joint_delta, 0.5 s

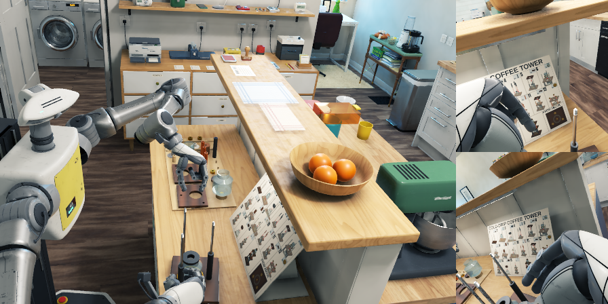R joints 19 69 3 88 -53 77 -170, 524 -361 1090, -28 82 -50, 95 33 0, 19, tips 16 33 134, 25 69 135, 6 68 135, -11 69 131. L joints 97 54 -68 138 64 -81 123, 525 -18 1124, 6 -42 -91, -100 -9 -2, 23, tips 14 -24 134, 17 -78 135, 7 -47 80, -11 -43 72. Torso joints 647. Base. Camera 591 -1080 1888, 3 86 -50, 100 1 8

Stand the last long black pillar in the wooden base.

R501500500498500501499501t500500500i500500500m500500500r500500500 L435627515552494516473499t500500500i500500500m500500500r500500500 B500500500
